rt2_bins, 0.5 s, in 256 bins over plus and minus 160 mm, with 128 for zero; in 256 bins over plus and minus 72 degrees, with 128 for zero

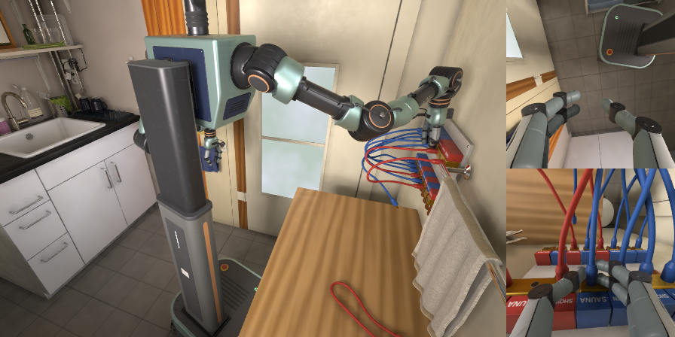R 515 -634 1120, 11 -10 -99, 93 36 6, 10, tips 0 -13 144, 12 14 146, -12 15 146. L 277 261 865, 0 0 -100, -99 -10 0, 29, tips 0 24 146, 12 -23 147, -12 -23 146. Base. Camera -528 -652 1523, 67 54 -51, 62 -79 -2

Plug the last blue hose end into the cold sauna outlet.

0 124 139 128 131 129 129 255 128 128 128 128 128 128 128 128 128 128 127 128 128 128 128 196 128 128 128 128 128 128 128 128 128 128 128 128
